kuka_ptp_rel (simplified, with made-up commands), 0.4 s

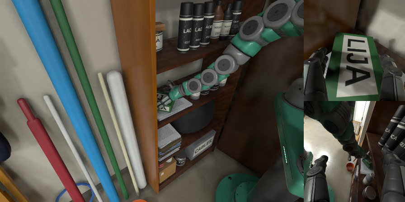R joints 51 -3 6 35 53 30 -54, 386 -158 749, 41 86 -30, 91 -36 22, 126, tips 0 -75 146, 12 74 147, -12 74 147. L joints -16 13 -17 31 24 -10 123, 736 37 426, 82 -1 -57, 9 -99 14, 126, tips 0 75 145, 12 -74 147, -12 -74 147. Camera 433 683 950, 38 -70 -61, -89 -46 -4

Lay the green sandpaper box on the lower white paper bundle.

L: PTP_REL {A1 3.24, A2 -0.05, A3 -6.58, A4 -2.01, A5 7.85, A6 4.50, A7 -0.59}
